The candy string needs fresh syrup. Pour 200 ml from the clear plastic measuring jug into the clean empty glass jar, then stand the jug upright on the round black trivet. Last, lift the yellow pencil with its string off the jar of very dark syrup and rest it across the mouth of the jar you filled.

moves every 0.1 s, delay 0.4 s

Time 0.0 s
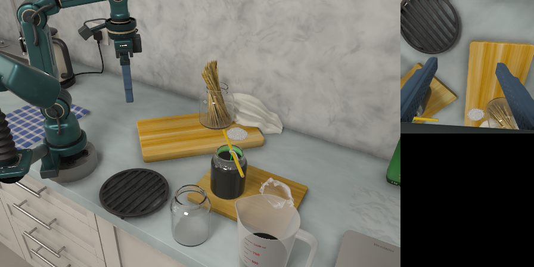C534 R454601449500600500479500598080

hold
R503501496498498500500
R507503490496495500500
R515507478490489501500
R525510464485481501491
R533513452480475502500
R539513443476470503494
R543513439475468504500
R545512437474467505493
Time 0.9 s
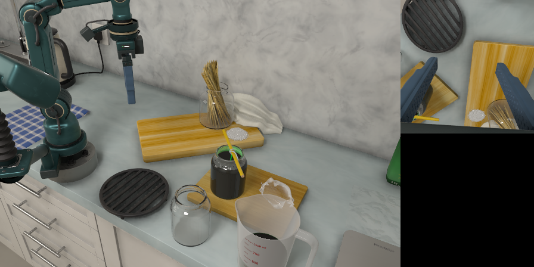C534 R456602447500600496474504597080

R546511437474466506500
R547510438474466507494
R548509438475465508500
R548508439475465508493
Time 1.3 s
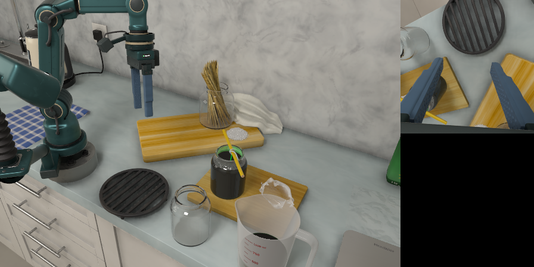C534 R466606431501597474448522583065

R548508439476465509500
R548507440476465510494
R548507442477465510500
R548506443477465510500
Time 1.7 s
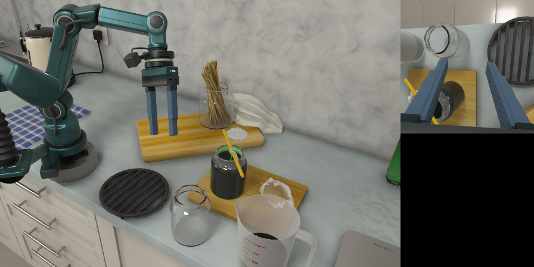C534 R480610412507587451422535551052

R548506444477464510500
R547506446477464510500
R543506450479466510500
R539506456481469509500
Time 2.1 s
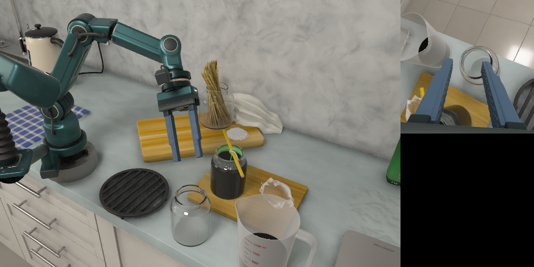C534 R495612393520574436406534511039

R531505464484474507500
R522503474488481505500
R514501484492487503500
hold
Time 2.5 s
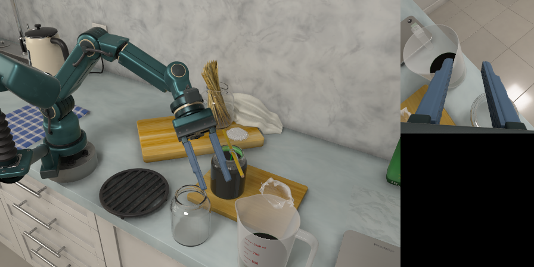C534 R507614378535563431406523474039

hold
hold
hold
hold
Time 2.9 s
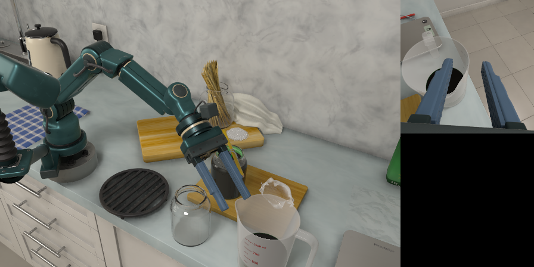C534 R517616367549555432416508446039

R502506498500501500500
R504512495
R506521492500502500500
R508527488500502500500
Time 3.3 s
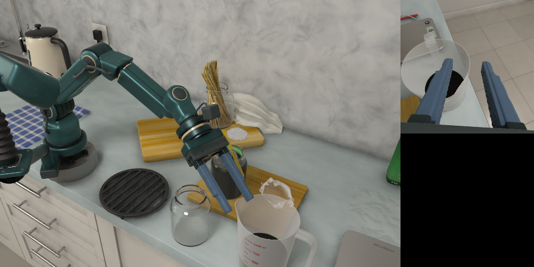C534 R518616366551554433418507444039

R510530486500502500500
R511529485
R511525486500501500500
R510521487
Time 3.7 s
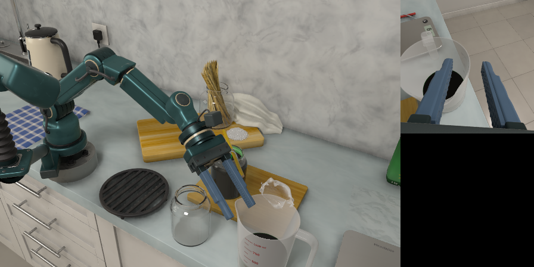C534 R519620364550554432417507445039

R507516490
R505511493
hold
hold
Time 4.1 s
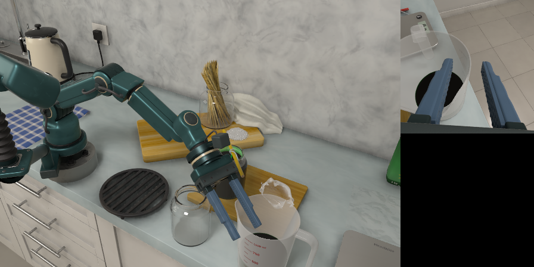C534 R522628360548554431416507446039

hold
R500500500500500500461
hold
R500500500
